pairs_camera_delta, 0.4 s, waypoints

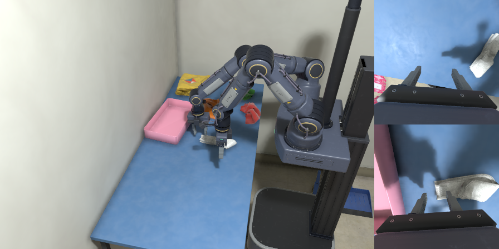R 72 42 1784, 12 81 58, 95 7 -29, 49. L 157 116 1529, 3 80 60, 10 -60 79, 78. Base. Camera 1159, -3 -80 -60

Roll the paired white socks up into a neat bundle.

R: position x=+2 y=+27 z=+19 rotation rx=+0.0 ry=-0.1 rz=+0.1 | base forward=+0 left=+0 turn_left=+0.0
